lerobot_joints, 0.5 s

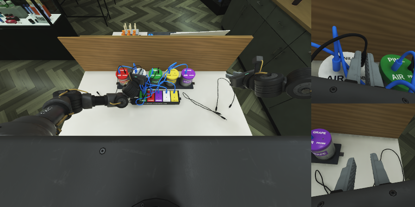R joints 84 81 -102 132 -29 -46 -85, 517 -419 267, 80 0 -60, 19 -95 25, 28. L joints 50 26 -99 92 49 -44 -130, 656 103 156, 95 -22 -21, -22 -97 -1, 9. Torso joints 829. Base. Head 0 63. Camera 114 0 705, 46 0 -89, 0 -100 0
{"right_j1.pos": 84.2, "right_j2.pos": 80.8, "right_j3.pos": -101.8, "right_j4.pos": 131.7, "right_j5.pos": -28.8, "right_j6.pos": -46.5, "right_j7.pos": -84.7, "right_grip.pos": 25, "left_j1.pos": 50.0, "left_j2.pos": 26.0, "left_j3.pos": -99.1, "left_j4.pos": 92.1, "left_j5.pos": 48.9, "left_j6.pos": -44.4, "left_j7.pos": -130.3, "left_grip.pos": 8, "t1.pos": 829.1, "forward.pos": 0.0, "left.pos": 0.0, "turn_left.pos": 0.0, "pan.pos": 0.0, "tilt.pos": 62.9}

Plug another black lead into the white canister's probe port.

{"right_j1.pos": 84.2, "right_j2.pos": 80.7, "right_j3.pos": -101.8, "right_j4.pos": 131.6, "right_j5.pos": -28.9, "right_j6.pos": -46.4, "right_j7.pos": -84.7, "right_grip.pos": 25, "left_j1.pos": 49.5, "left_j2.pos": 25.7, "left_j3.pos": -99.1, "left_j4.pos": 90.8, "left_j5.pos": 48.7, "left_j6.pos": -43.6, "left_j7.pos": -129.6, "left_grip.pos": 0, "t1.pos": 828.9, "forward.pos": 0.0, "left.pos": 0.0, "turn_left.pos": 0.0, "pan.pos": 0.0, "tilt.pos": 62.8}
